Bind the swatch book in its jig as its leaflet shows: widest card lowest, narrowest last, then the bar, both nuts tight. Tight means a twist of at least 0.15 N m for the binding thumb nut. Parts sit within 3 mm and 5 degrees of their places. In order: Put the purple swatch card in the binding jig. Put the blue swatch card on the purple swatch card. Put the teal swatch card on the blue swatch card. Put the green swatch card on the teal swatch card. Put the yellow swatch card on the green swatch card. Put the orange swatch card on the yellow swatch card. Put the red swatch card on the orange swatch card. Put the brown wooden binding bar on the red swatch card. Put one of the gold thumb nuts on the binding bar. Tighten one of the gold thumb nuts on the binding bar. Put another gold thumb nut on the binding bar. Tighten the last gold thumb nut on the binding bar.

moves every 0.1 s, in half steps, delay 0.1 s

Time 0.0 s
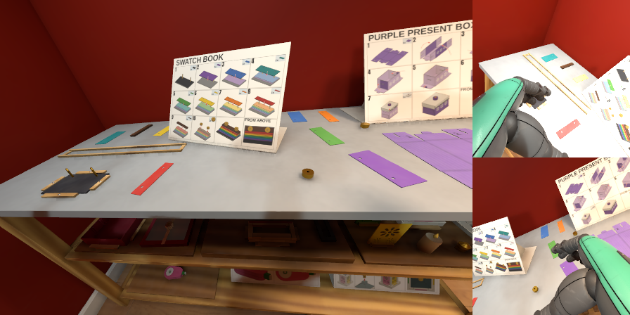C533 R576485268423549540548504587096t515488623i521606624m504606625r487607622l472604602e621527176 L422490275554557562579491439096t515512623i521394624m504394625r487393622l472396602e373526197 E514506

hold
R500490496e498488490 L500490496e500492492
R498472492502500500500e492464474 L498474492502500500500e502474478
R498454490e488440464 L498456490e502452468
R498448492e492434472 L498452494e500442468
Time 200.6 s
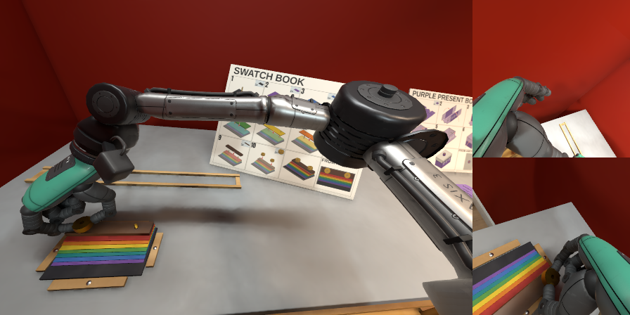C535 R443569286501600500410501456008t517529606i518562608m507543565r490541558l479540553e547514300 L416480216521537591598489482096t515512623i521394624m504394625r487393622l472396602e408536135 E480514

R502500500500588502500e487378435
R502498498500584500500
R502498500500582500500m500501500r500501499e451398414
R502498500502580500500e455440440
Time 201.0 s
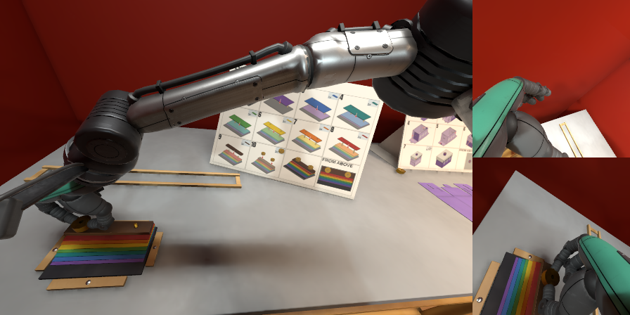C535 R444569286500600499402500520009t517530607i518562608m507544563r490541557l478541551e547490288 L416480216521537591598489482096t515512623i521394624m504394625r487393622l472396602e408536135 E480514

R502500500502584500500e459482474
R502500498502596498500e454516504
R500500498502604498500e441542521
R500500498502608498500e429562530
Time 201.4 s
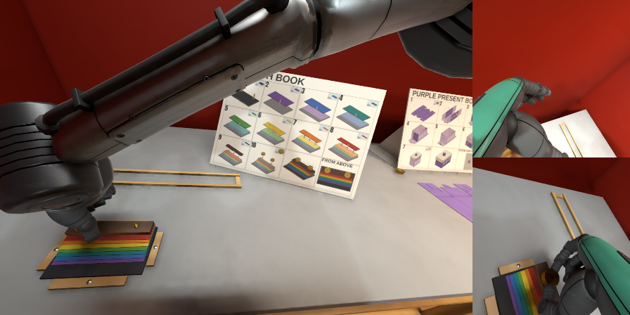C535 R445569286500600499432501573009t517530607i518562608m507545563r490542556l478541551e539484281 L416480216521537591598489482096t515512623i521394624m504394625r487393622l472396602e408536135 E480514

R500500496502608500500e421578530
R500500496502610498500e417594526
R500500496500610498500e415602516
R500500496500608498500
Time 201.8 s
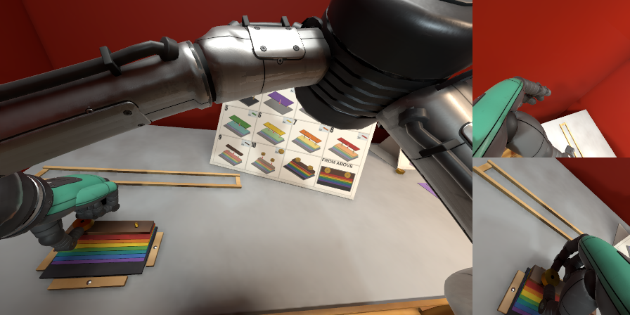C535 R445569286499600500504500600009t517530607i518562609m507545563r490542556l478541551e524499286 L416480216521537591598489482096t515512623i521394624m504394625r487393622l472396602e408536135 E480514

R500500496500608498500t501502499i501495498
R500500496500608498500t500501500i500499500e430524462
R500500496500576498500t500499500i500501500e454508468
R500500500500496498500t500498500i500502500
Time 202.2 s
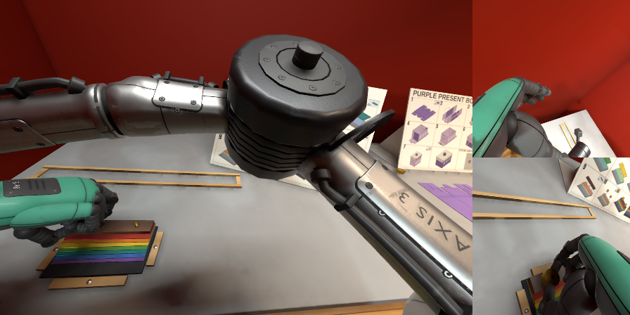C535 R445569285499600500573500568009t517529607i518563609m507545563r490542556l478541551e509511282 L416480215521537591598489482096t515512623i521394624m504394625r487393622l472396602e408536135 E480514

R502500502498426498500t500497500i500502500e538494530
R504498502498396498500t500497500i500502500
R502498502498392500500t499496500i499505499m500499503r500499502l500499501
R500498502498392500500t500497499i499504499m500499506r500499504l500499503e579506546 Le500498500
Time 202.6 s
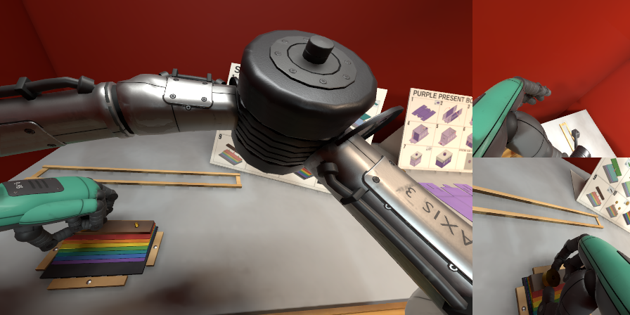C535 R445569285500600500547500588014t516526607i518566609m507545563r490542556l478541551e514509285 L416480215521537591598489482096t515512623i521394624m504394625r487393622l472396602e408535135 E480514

R500500502500394500500t501500499i500502499l501498506
R498502502500394500500m499500506r500499506
R498500502498394500500m499500506
R498500502498392500500r500499504l500500502e592524529
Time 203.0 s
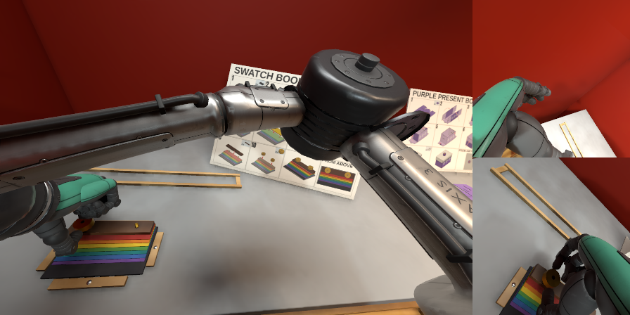C535 R445569286500600500471500596017t517525606i517569608m507544569r490541561l479539556e531511295 L416480216521537591598489482096t515512623i521394624m504394625r487393622l472396602e408536135 E480514

R498500502498392500500l500500502
R498500502498394502500r500500502
R496502502498396502500l500500502e555546515
R496500502498398502500
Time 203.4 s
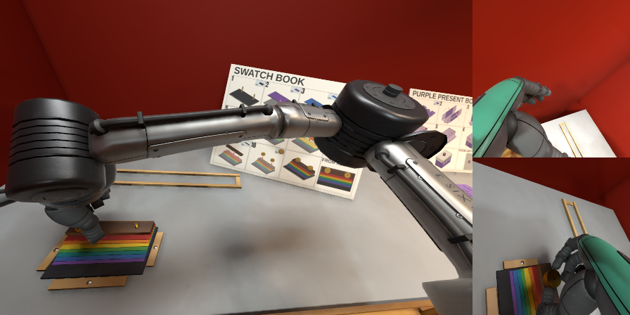C535 R444569286501600501412501547016t517525606i517569608m506544574r490540565l479539558e547517301 L416480216521537591598489482096t515512623i521394624m504394625r487393622l472396602e408536135 E480514

R496500502496400500500
R496500500496400500500
R496502498496400500500
R496500498498396500500e440540497
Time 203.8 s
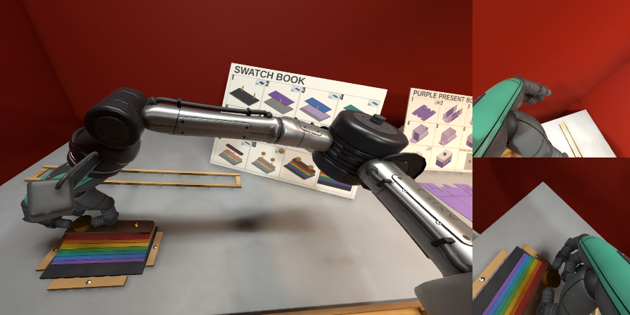C535 R444569286501600501403501476016t517525606i517569608m506544574r490540566l478539560e550528303 L416480215521537591598489482096t515512623i521394624m504394625r487393622l472396602e408536135 E480514

R496500498498392500500e421518490
R498498496498392500500
R498500494500392500500
R500500494500392498500e394476463
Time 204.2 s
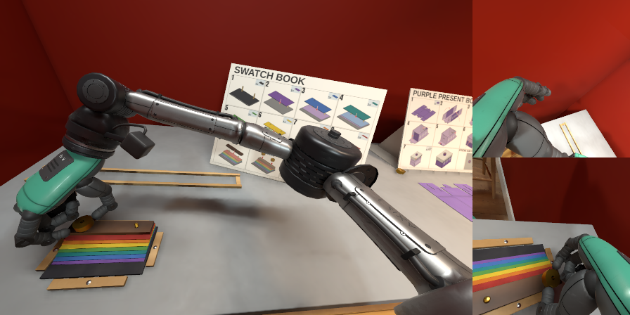C535 R443569286500600500447500415016t517525606i517569608m506544574r490540566l478539560e535534300 L416480216521537591598489482096t515512623i521394624m504394625r487393622l472396602e408536135 E480514

R502498496500392498500t500502500i500497500e393450452
R502496498502392498500t500505500i500495500e397448439
R502496496502400498500i500495500
R502498498502436498500t500499500i501495500
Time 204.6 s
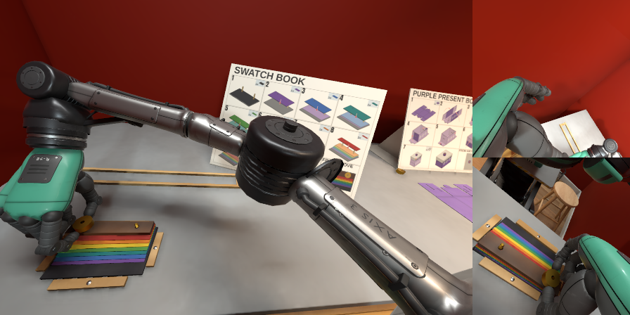C535 R443569285499600500523500403014t517527606i517567608m506544574r490540566l478539560e514528290 L416480216521537591598489482096t515512623i521394624m504394625r487393622l472396602e408536135 E480514

R500498500502474498500i500497500
Rt500500499i500498499
Rt500504499i500497498m500500498r500501498l501500498
R500500500500508498500t500506498i501495497m501500497r500500497e506496502
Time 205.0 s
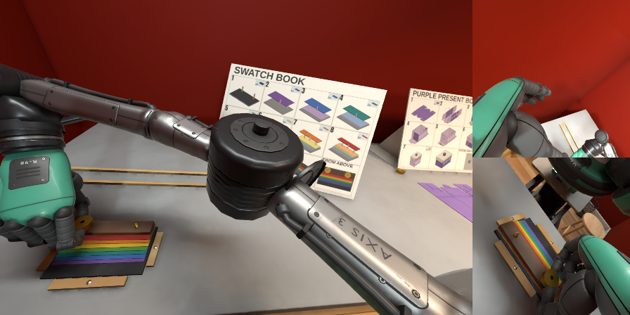C535 R443569284500600500550500413012t517526606i518564608m506544574r490540566l478539560e507527284 L416480216521537591598489482096t515512623i521394624m504394625r487393622l472396602e408536135 E480514

R500500502500544500500l501500497e538494528
R500502504502584500500t501506499i501494498m500500497r500500497
R500502504500604500500t501505499m500500497r500500497l501500497e601502559
R500502504498608502500m500500497
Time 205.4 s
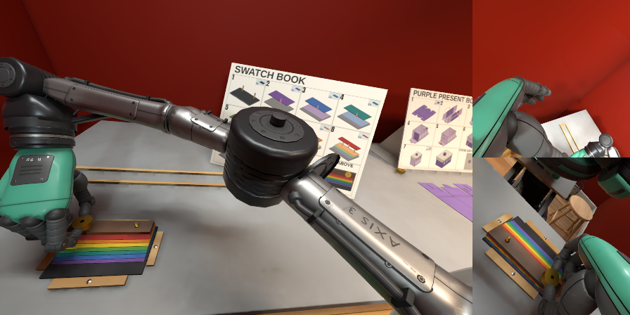C535 R443569285500600501522501402009t517529606i518563607m507544571r490540563l479539557e514526290 L416480215521537591598489482096t515512623i521394624m504394625r487393622l472396602e408535135 E480514

R502502504500610502500m500500497r500500497l500500498e614486542
R502502504500610502500m500500497l500500498
R502502502500610502500e601458515
R502504502500608502500m500500497r499501498l500501498 Le506502496
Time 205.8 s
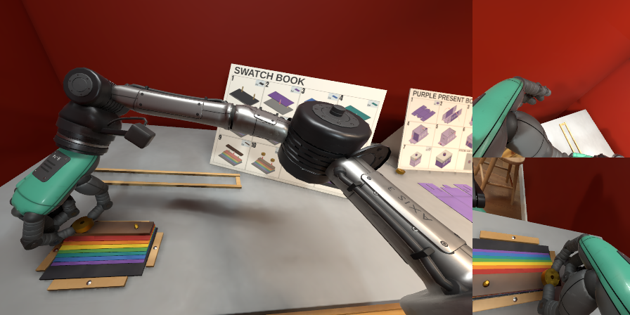C535 R443569286501600501446501416009t517530606i518563608m506544566r491540559l479539554e535523300 L416480216521537591598489482096t515512623i521394624m504394625r487393622l472396602e408536135 E480514

R504502502500604502500
R504500502500600502500e540404470
R502498500500594502500m500501499r500501499l500501499
R502498500500588502500e484372429
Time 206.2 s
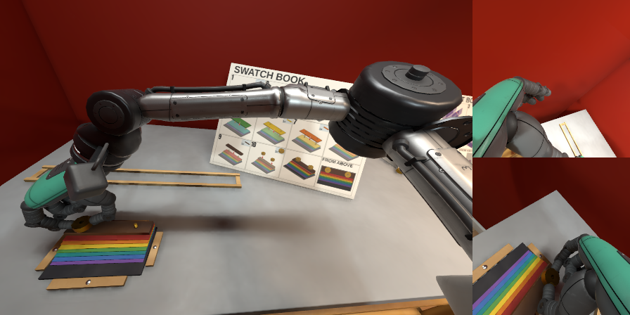C535 R444569286501600500403501476009t518530606i518563607m506544564r490541557l479540552e549508298 L416480215521537591598489482096t515512623i521394624m504394625r487393622l472396602e409536135 E480514

R502498498500582502500
R502498500502580502500r500501499l500501499e454408418
R502498500502580500500e459454450
R502498500502588500500e459492484
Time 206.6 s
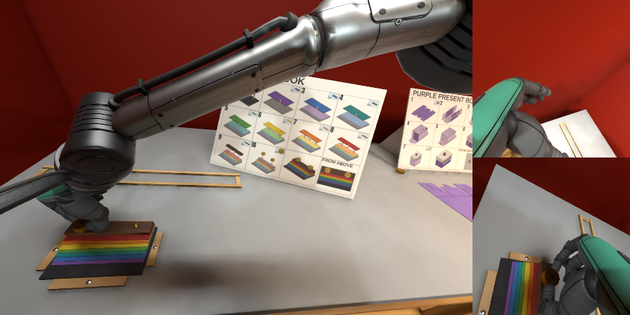C535 R444569286500600499407500536009t517530606i518563608m506545563r490542557l478541551e544485282 L416480215521537591598489482096t515512623i521394624m504394625r487393622l472396602e409536135 E480514

R500500498502598500500e452522510
R500500496502606500500e439546523
R500500496500608500500e429566530
R500500496500608498500e422584532
